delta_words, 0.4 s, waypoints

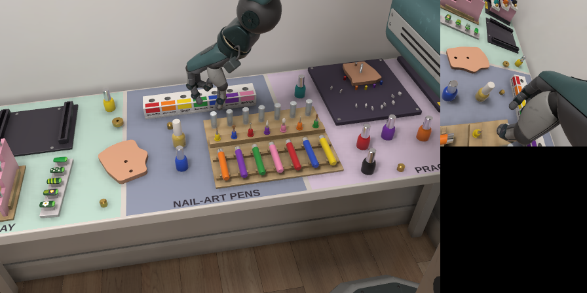R -51 572 751, 2 100 -6, -86 5 51, 18, tips 15 23 124, 15 70 126, 6 44 74. Base. Camera 674, -3 68 73, 100 5 0

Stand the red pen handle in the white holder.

R right 27 up 1 near 11 tipnear 15 cw 20 tipright 7 close 18t501517497i502480495m500500499 B500500500
